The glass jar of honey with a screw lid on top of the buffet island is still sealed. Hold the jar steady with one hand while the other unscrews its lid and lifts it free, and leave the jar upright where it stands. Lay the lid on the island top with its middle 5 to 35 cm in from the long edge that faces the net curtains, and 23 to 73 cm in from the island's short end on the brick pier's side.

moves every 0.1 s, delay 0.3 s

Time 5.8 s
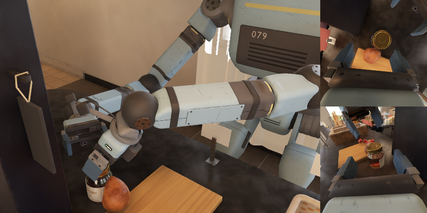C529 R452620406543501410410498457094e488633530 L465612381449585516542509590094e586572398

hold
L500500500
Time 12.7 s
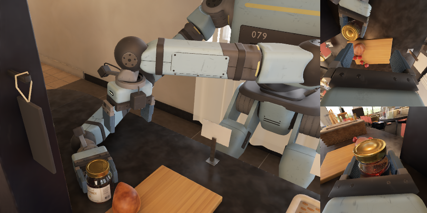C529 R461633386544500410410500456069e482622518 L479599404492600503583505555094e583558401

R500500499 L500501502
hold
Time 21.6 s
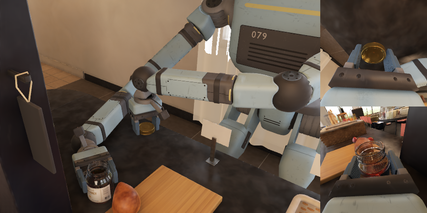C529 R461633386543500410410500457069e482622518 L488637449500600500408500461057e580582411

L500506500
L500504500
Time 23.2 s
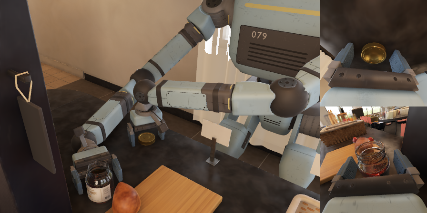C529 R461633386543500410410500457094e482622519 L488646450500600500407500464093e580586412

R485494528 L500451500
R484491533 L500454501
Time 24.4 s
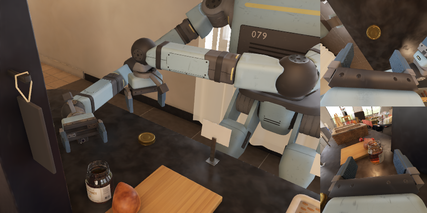C529 R448621413543500410410500457094e473618544 L488614450500600500407500464093e579570408

hold
hold
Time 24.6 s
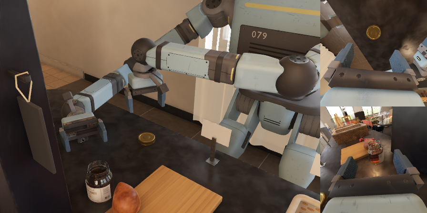C529 R448621413543500410410500457094e473618544 L488614450500600500407500464093e579570408

hold
hold
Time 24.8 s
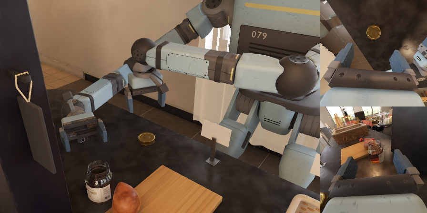C529 R448621413543500410410500457094e473618544 L488614450500600500407500464093e579570408

hold
hold
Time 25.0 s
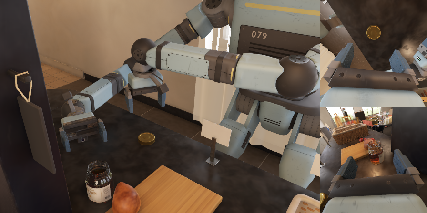C529 R448621413543500410410500457094e473618544 L488614450500600500407500464093e579570408

hold
hold
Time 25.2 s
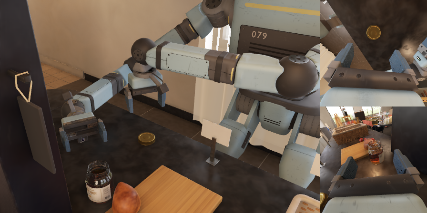C529 R448621413543500410410500457094e473618544 L488614450500600500407500464093e579570408

done
